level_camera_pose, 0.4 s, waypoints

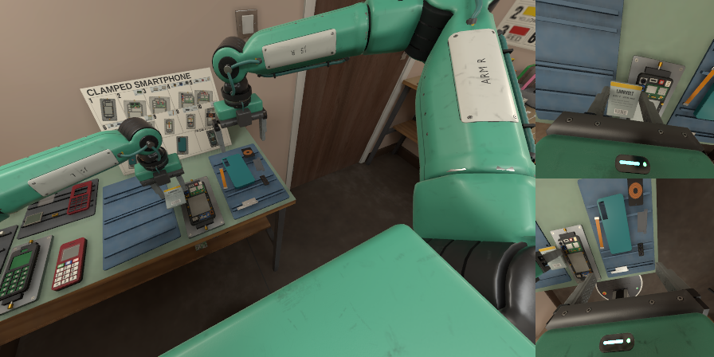R -70 355 455, 1 100 1, 90 -1 43, 110. L -298 494 386, 0 100 1, 89 0 45, 55. Base. Camera 552, 0 75 66, 100 0 0
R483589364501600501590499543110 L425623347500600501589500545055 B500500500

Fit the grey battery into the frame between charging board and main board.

L443626344500600501590500543049
